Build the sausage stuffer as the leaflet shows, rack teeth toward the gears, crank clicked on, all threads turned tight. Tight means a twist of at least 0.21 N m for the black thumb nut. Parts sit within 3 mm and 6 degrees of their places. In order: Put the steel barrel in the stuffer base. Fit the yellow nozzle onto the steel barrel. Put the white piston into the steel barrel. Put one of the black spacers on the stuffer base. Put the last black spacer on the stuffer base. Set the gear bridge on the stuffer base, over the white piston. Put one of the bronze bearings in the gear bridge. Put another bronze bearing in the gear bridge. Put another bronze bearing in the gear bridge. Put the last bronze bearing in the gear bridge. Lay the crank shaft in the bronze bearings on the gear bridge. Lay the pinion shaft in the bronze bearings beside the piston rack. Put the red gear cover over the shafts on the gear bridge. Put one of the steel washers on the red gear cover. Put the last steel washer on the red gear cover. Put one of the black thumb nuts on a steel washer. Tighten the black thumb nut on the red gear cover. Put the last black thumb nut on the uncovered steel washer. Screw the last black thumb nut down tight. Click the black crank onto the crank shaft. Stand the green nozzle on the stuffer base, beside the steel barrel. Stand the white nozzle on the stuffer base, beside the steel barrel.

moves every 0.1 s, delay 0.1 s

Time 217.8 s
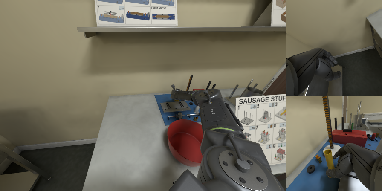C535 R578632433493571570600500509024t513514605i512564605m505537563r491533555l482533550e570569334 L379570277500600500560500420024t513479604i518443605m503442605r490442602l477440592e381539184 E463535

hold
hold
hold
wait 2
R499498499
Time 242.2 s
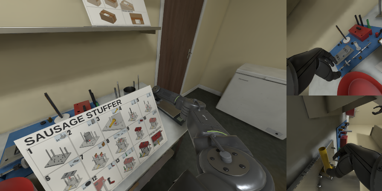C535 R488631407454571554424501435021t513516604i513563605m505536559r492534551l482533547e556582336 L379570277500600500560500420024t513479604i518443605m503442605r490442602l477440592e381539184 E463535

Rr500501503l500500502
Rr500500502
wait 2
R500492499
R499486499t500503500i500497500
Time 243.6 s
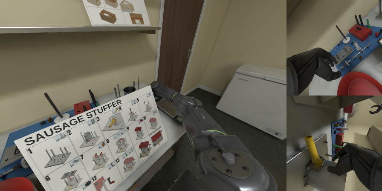C535 R483622413451565558424501435008t513524605i513553606m505536562r492534555l482533550e551580338 L379570277500600500560500420024t513479604i518443605m503442605r490442602l477440592e381539184 E463535

R495500504t500504500i501494500
Rt500505500i501494500
Rt500505500i501494499
Rt500505500
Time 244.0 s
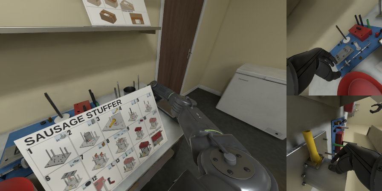C535 R481622415450564558424501435000t513529605i514546606m505536562r492534555l482533550e546580338 L379570277500600500560500420024t513479604i518443605m503442605r490442602l477440592e381539184 E463535

Rt500505500
hold
Rt501505498i501495499
Rt501505498m500500498r500500498l500500498
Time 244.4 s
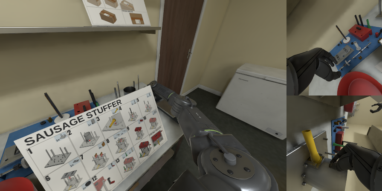C535 R481622415451564559424501435000t512533605i514543605m505536562r492534555l482533550e546580338 L379570277500600500560500420024t513479604i518443605m503442605r490442602l477440592e381539184 E463535

Ri501494498m500500497l501500498
Rr500500497
Rm500500498l500501498
Rm500500498r500501498
Rm500501498
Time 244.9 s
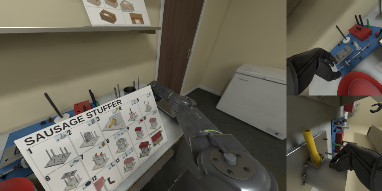C535 R481622415451564559424501435000t513533605i515542605m505536558r492534552l482534547e546580338 L379570277500600500560500420024t513479604i518443605m503442605r490442602l477440592e381539184 E463535

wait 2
R501500498t500504498i500496498
R501502499
R501504499i501496499
R500505499
R500506498i501496499
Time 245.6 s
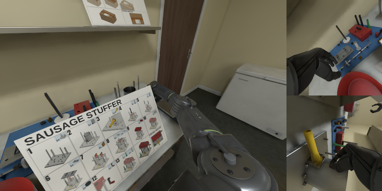C535 R481623415451564559424501435000t512533604i514543605m505537557r492534551l482534546e545580338 L379570277500600500560500420024t513479604i518443605m503442605r490442602l477440592e381539184 E463535

R500506498
R501506498
R501506499
R500506499
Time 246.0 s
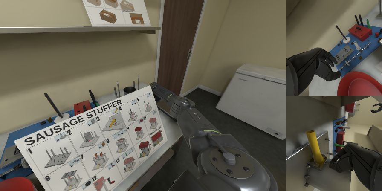C535 R481625415451564559424501435000t512533604i515542605m505537557r492534551l482534546e544581338 L379570277500600500560500420024t513479604i518443605m503442605r490442602l477440592e381539184 E463535

R500506499
R501506498
R501505498
R501505498
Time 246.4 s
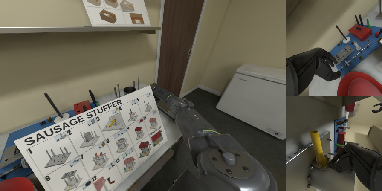C535 R481627415450564559424501435000t512533604i515542605m505537557r492534551l482534546e543582338 L379570277500600500560500420024t513479604i518443605m503442605r490442602l477440592e381539184 E463535

R500506498t500504499i500497499
R500506498
R500506498
R501505499
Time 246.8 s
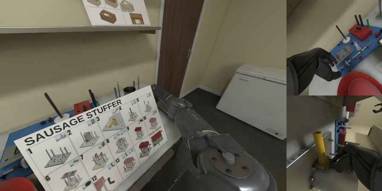C535 R481629415450564559424501435000t512533604i514542605m505537557r492534551l482534546e542583338 L379570277500600500560500420024t513479604i518443605m503442605r490442602l477440592e381539184 E463535

R501504499
Rt501503499
R500500499i501497499
hold
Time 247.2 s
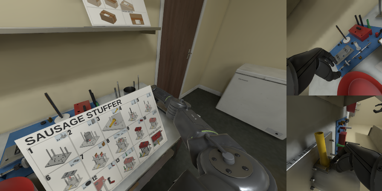C535 R481630415450564559424501435000t512533604i514542605m505537557r492534551l482534546e540583338 L379570278500600500560500420024t513479604i518443605m503442605r490442602l477440592e381539185 E463535

hold
R501500499i501498499
hold
R501500499
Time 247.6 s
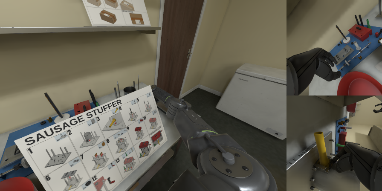C535 R481630415450564559424501435000t512533604i515542605m505537557r492534551l482534546e541583338 L379570278500600500560500420024t513479604i518443605m503442605r490442602l477440592e381539184 E463535

Ri500499499
Rm500500501
hold
Ri500500499
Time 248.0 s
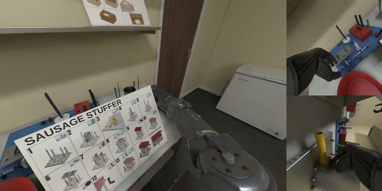C535 R481630415451564559424501435000t512533604i515541605m505537558r492534551l482534546e541583338 L379570277500600500560500420024t513479604i518443605m503442605r490442602l477440592e381539184 E463535

hold
Rr500500501
Rt500503499
Ri501500500
Ri501501500 Lt500503501i500496501m500499500
Rt500503498 Lt500512502i500486502m500491502r500508496l501504499
Lt500523501i501479501m501480502r501519482l504517492
Ri500500499r500500499 Lt500527498i502474498m502473500r502524465l506526477
Lt500520497m502477498r502514461l504521464
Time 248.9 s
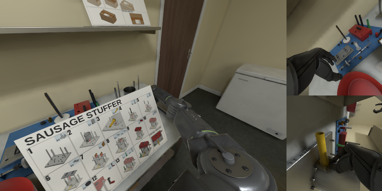C535 R481630415451564559424501435000t512532603i516541605m505537558r492534552l482534546e541583338 L379570277500600500560500420047t513490606i518429607m503433607r490452596l478447590e381539184 E463535

Rm500500499 Lm501487498r501504473l502509468
Ll500501484
Lr500500496
R501498498 Ll500500498
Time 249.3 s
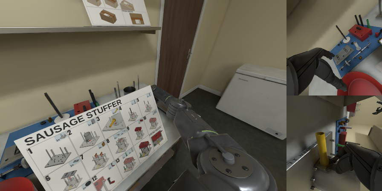C535 R481630415451564559424501435000t512532603i516540605m505537557r492534551l482534546e541583338 L379570277500600500560500420081t513510603i520411605m505411605r492466557l482468552e381539184 E463535

R504488495
R507476490
R514467483
R517465477500500500500
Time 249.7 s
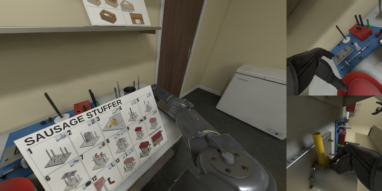C535 R482628414451564559424501435000t512532603i516540605m505537557r492534551l482534546e546583337 L379570277500600500560500420081t512510603i520411604m505411605r492466555l482468551e381539184 E463535

R515474480
R509485487
hold
hold
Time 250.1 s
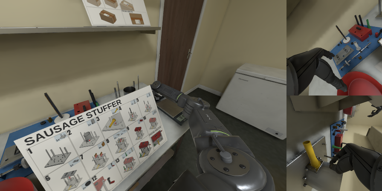C535 R486619409451564559424501436000t512532603i516540605m505537557r492534551l482534546e559580336 L379570277500600500560500420081t512510603i520411604m505411605r492466555l482468551e381539184 E463535

hold
hold
hold
hold
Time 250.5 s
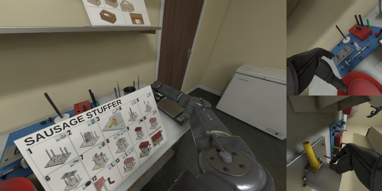C535 R486619408451564559424501435000t512532603i516540605m505537557r492534551l482534546e560580335 L379570277500600500560500420081t512510603i520411604m505411605r492466555l482468551e381539184 E463535

R500496499e498495501 L500496499e500496501
R500490499i500501500e498489501 L500490499e500490501
R501481499e498481501 L501481499e500482501
R501472499e499475501 L501473499e500475502
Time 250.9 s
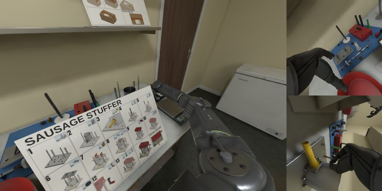C535 R486618408451564559424501435000t512532603i516540605m505537557r492534551l482534546e560579335 L379570277500600500560500420081t512510603i520411604m505411605r492466555l482468551e381539184 E463535

R501467498e499472501 L501468498e500473502
R500467498e499471501 L500468498e500471502
R500469499e498472501 L500470499e500471502
R500472499i500501500e498473501 L500472499e500472502
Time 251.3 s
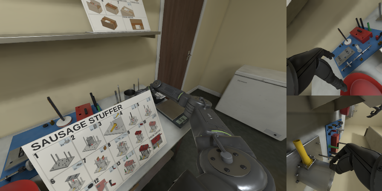C535 R486617408451564559424501435000t512532603i516540605m505537557r492534551l482534546e561579336 L379569277500600500560500420081t512510603i520411604m505411605r492466555l482468551e381538184 E463535

R500473499e498474501 L500473499e500473502
R501475499e498476500 L501474499e500475501
R501475499e497476500 L501475499e499475501
R501473499e497474500 L501473499e499473501
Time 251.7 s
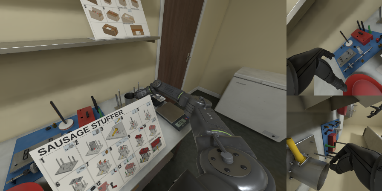C535 R486616408451564559424501435000t512532603i516540605m505537557r492534551l482534546e561578336 L379568277500600500560500420081t512510603i520411604m505411605r492466555l482468551e381538184 E463535

R500471499i500501500e497472500 L500472499e500471501
R500473498e497473500 L500474498e500472501
R500479498e497477500 L500480498e499476500
hold
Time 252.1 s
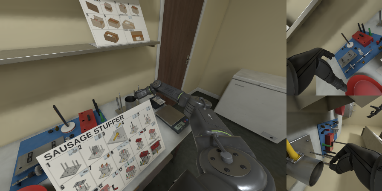C535 R486617408451564559424501435000t512532603i516540605m505537557r492534551l482534546e561579335 L379569277500600500560500420081t512510603i520411604m505411605r492466555l482468551e381538184 E463535

hold
Ri500501500
hold
hold
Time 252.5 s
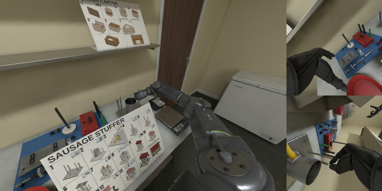C535 R486619408451564559424501435000t512532603i516540605m505537557r492534551l482534546e560580335 L379571277500600500560500420081t512510603i520411604m505411605r492466555l482468551e381539184 E463535

hold
R500494497498504500500 Lt500493501i500503501m500503500
R499489496495508501500i500501500 L501499499t500487501i500509501m500509500
R499483494492513501500 Lt500485501i500512501m500512500
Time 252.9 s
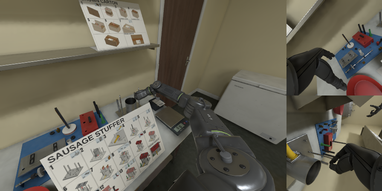C535 R486618408452565559423500437000t512532603i516540605m505537557r492534551l482534546e561579335 L379570277500600500560500420081t513506604i520413605m505412605r492466555l482468551e381539184 E463535

R498479493489517502500 Lt500488500i500511500m500512500
R498476492488519502500 Lt500488500i500509499m500512500
R497476491487520502500 Li500510500m500512500
R497475491487520502500i500501500 Lt500492500i500511500m500512500
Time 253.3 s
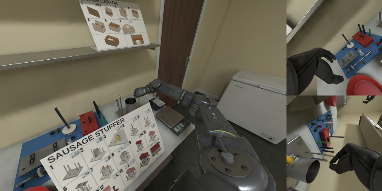C535 R486612406462571559412492453000t512532603i516540605m505537557r492534551l482534546e565576334 L379570277500600500560500420049t513490605i520428605m505428605r492466555l482468551e381539184 E463535

R497475492487520502500 Lt500495500i500505500m500505500
R497475492487520502500 Li500505500m500505500
R497475491487521502500 Lt501490498i500506499m500505498r500500499l500500499
R498475489487521502500e506480500 Lt500499500i500502500m500502500r500500501
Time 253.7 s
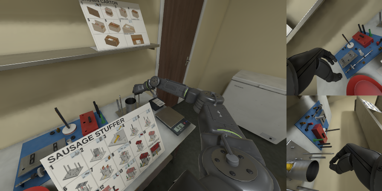C535 R485605404474579555404486475000t512532603i516540605m505537557r492534551l482534546e569571334 L379570277500600500560500420034t513484605i520437605m505437605r492466555l482468551e381539184 E463535

R498475488487521502500i500501500 Lt501490498i499506499m500506499r500500499
R498475486487520502500 Lt499504501i500499500m500499501r500500501
R499475484487520502500
R499476481487520502500
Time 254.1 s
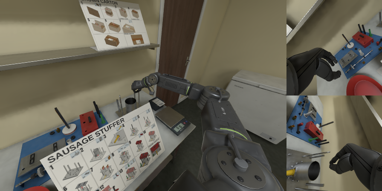C535 R485597400484586548402482500000t512532603i516540605m505537557r492534551l482534546e571564334 L379570277500600500560500420026t513479604i519441605m505441605r492466555l482468550e381539184 E463535

R500476477487521502500
R500476472487521502500i500501500 Lt500501500
R501475468487521501500
R502475465487521501500
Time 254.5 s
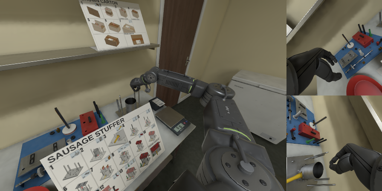C535 R485590392492592538405482525000t512532603i516540605m505537557r492534551l482534546e573561333 L379570277500600500560500420032t512483605i520439605m505439605r492466556l482468550e381539184 E463535

R502475463487521502500
R502476461486521502500
R502476461486521502500i500501500
R502477461486520501500
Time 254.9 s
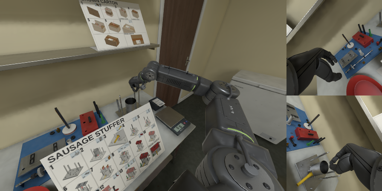C535 R485582380498597525414485549000t512532603i516540605m505537557r492534551l482534546e575558332 L379570277500600500560500420032t512483605i520439605m505439605r492466556l482468550e381539184 E463535

R502476461487520501500
R502476460487520501500e494484502
R503477461487520501500e495479501
R503479465488518501500i500501500e495477500
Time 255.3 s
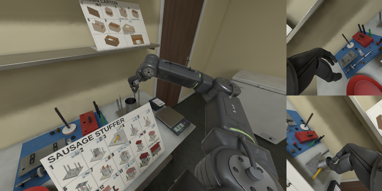C535 R486575368500599511428492569000t512532603i516540605m505537557r492534551l482534546e574555332 L379570277500600500560500420032t512483605i520439605m505439605r492466556l482468550e381539184 E463535

R502483471489515501500e495475499
R502489480e497480498
R501494489496505500500
hold
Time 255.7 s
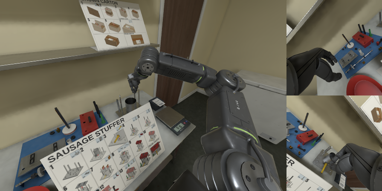C535 R486570359500600501439499579000t512532603i516540605m505537557r492534551l482534546e574547332 L379570278500600500560500420032t512483605i520439605m505439605r492466556l482468550e381539184 E463535

hold
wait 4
L500500498
hold
hold
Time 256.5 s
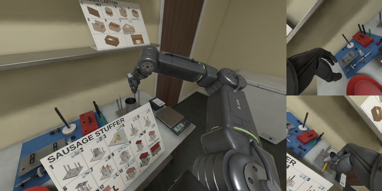C535 R486570358500600500440500580000t512532603i516540605m505537557r492534551l482534546e573546332 L379570277500600500560500420032t512483605i520439605m505439605r492466556l482468550e381539184 E463535

hold
Ri500501500 B500499499
B502493489
B504482471
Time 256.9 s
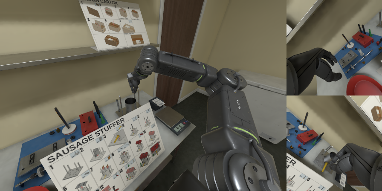C535 R486569359500600500440500580000t512532603i516540605m505537557r492534551l482534546e573546332 L379570277500600500560500420032t512483605i520439605m505439605r492466556l482468550e381539184 E463535

B506472455
B506467448
B506468452
B505477465
